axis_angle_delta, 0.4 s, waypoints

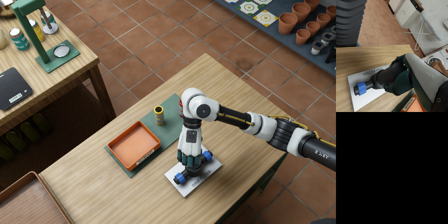R 446 -388 994, 0 0 -100, 11 99 0, 48, tips 16 17 125, 22 79 126, 4 79 126, -13 72 121, -28 74 109. Base. Camera 472 70 2012, 6 -53 -84, -100 -3 -5

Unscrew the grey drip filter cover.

position: 0.0 0.1 0.0; rotation: -0.01 0.01 -1.00 12.3; gripper: 6.5; thumb: -0.1 -0.9 0.0; index: 0.0 0.7 0.0; middle: 0.0 0.7 0.0; ring: 0.0 1.2 0.0; little: 0.1 0.9 0.0
base: 0.0 0.0 0.0
